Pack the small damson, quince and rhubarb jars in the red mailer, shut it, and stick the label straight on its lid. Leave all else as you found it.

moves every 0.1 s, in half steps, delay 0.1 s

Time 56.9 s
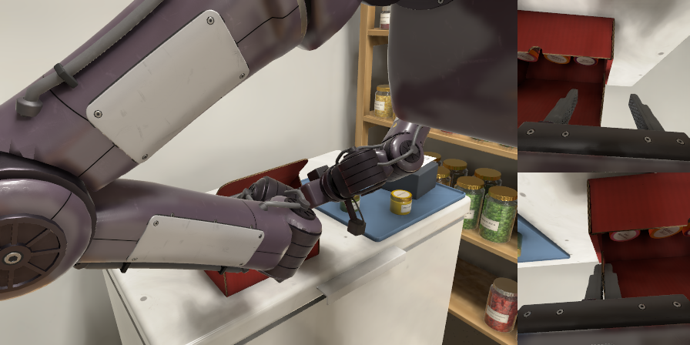C524 R517601437456560567416500445003e597524451 L479593399457559569414498449076e460525301

L509480486503522520500
L507482492503524525500
L507482494505526526500
L507482492503526525500
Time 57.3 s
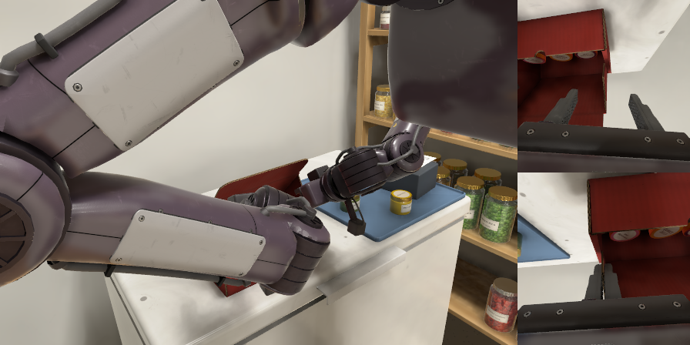C524 R517601437456560567416500445003e597524451 L480589396461550577408485464076e459521297

L508482490503526525500
L507482492505526526500
L507482492505526526500
L507482492505526526500
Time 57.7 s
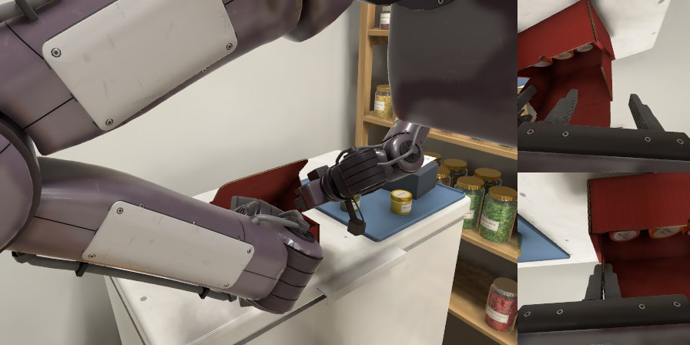C524 R517601437456560567416500445003e597524451 L481585394470540587408465484076e457514294

L508482490503526527500
L508484490503526527500
L510484491505526526500
L508482490505526526500
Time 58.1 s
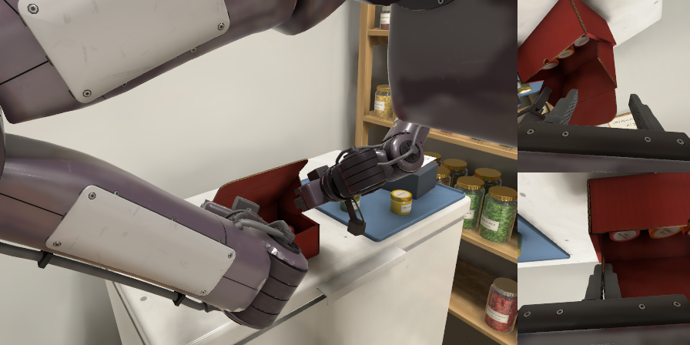C524 R517601437456560567416500445003e597524451 L482581392479533592414450499076e456509292

L508482490503526525500
L510484491503526525500
L510484491503526525500
L509484488505526526500
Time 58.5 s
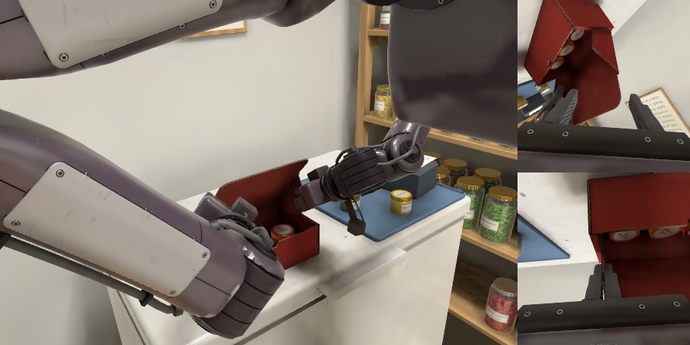C524 R517601437456560567416500445003e597524451 L484578390492528596426434513076e455503290

L509484488505526526500
L509484488503526525500
L510484491503526525500
L512484492505526526500
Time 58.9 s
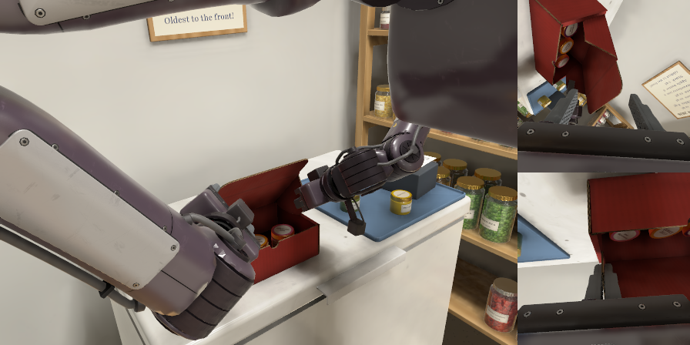C524 R517601437456560567416500445003e597524451 L485575387507524597444421524076e455496288

L511482493507524526500
L511480498509524527500
L515476506511522528500
L517472513513520528500
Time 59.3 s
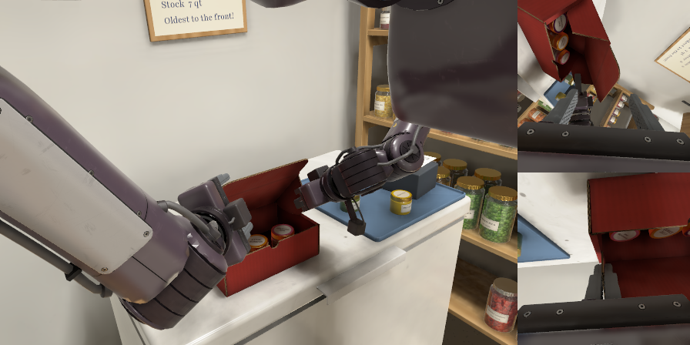C524 R517601437456560567416500445003e597524451 L487571387520522596466410527076e455490287

L522468521515516527500
L525464531521512525500
L529462543526508523500
L530458552530502522500
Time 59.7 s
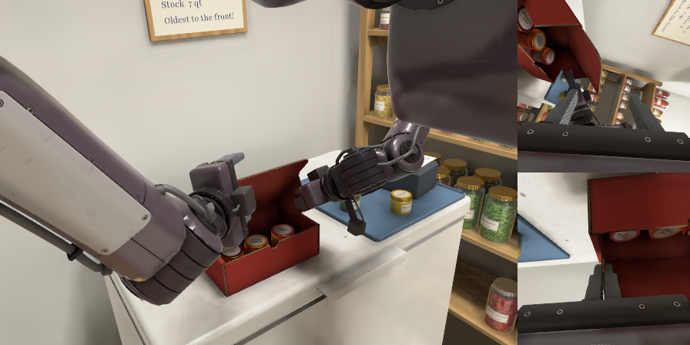C524 R517601437456560567416500445003e597524451 L492563394527511596490401514076e455492288

L530456556531500520500
L528458556529500520500
L525464546525500518500
L521474536519500512500
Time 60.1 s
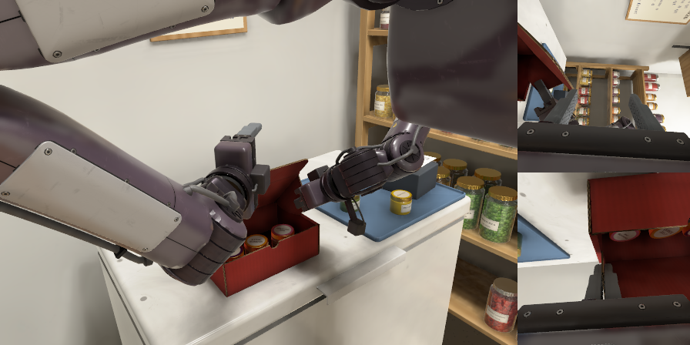C524 R517601437456560567416500445003e597524451 L497555404527496596504400495076e454501291

L514490525512500507500
L510510514507500505500
L505522508503500503500e499526519
L502528505
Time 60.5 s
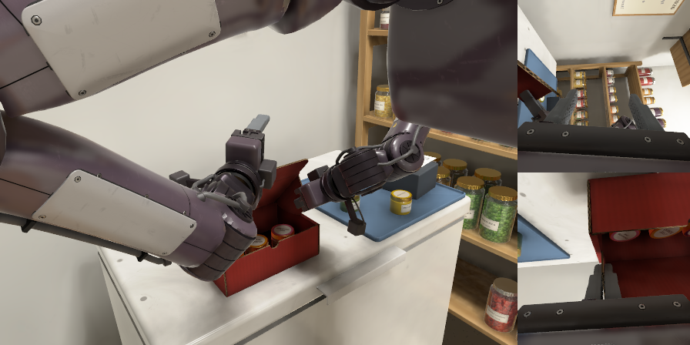C524 R517601437456560567416500445003e597524451 L499555409527489596509401486076e454509296

L501520503
L503510499500500500500
hold
L502502501
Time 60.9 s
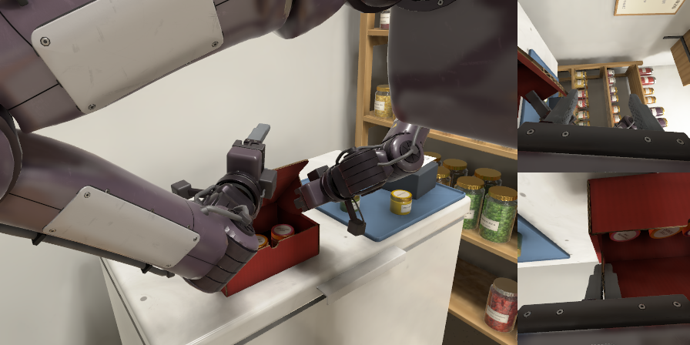C524 R517601437456560567416500445003e597524451 L499558410527488595509402485075e454511297

hold
R502500501499500502513
hold
hold
R503500499
